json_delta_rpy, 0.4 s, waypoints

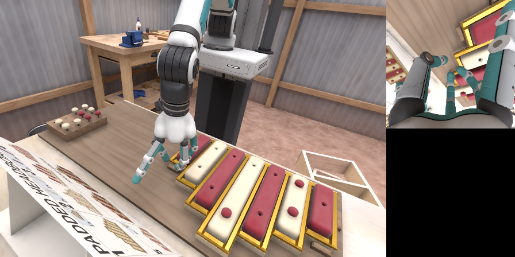R 635 190 112, 0 0 -100, -17 99 0, 28, tips 0 -22 147, 111 -36 131, 13 18 147, -13 18 146, -113 -37 129. Base. Camera 961 424 474, -73 -41 -54, -54 84 9

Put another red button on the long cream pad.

{"arm": {"position": {"x": -23.2, "y": -146.4, "z": 0.3}, "rotation": {"roll": 0.0, "pitch": 0.1, "yaw": 8.0}, "thumb": {"thumb_x": 0.0, "thumb_y": 0.4, "thumb_z": 0.2}, "index": {"index_x": 2.1, "index_y": -0.9, "index_z": -2.0}, "middle": {"middle_x": -0.7, "middle_y": -0.7, "middle_z": -0.4}, "ring": {"ring_x": 0.2, "ring_y": -0.2, "ring_z": -0.5}, "little": {"little_x": -0.4, "little_y": -0.2, "little_z": 0.4}}, "base": {"forward": -0.1, "left": 0.0, "turn_left": 0.0}}
